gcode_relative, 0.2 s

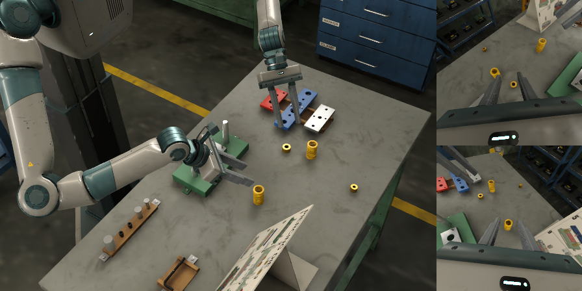R 627 -74 144, 46 53 -71, 75 -66 -1, 50. L 626 192 118, 52 -45 -73, -66 -76 0, 46. Base. Camera 1090 -808 1214, -40 54 -74, 84 55 -6

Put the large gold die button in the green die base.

T1 G91 G1 X7.3 Y7.4 Z-25.8 A-0.3 B0.0 C-0.4 S50.0
T2 G91 G1 X-1.4 Y-4.5 Z-27.6 A0.5 B0.3 C-0.2 S46.0
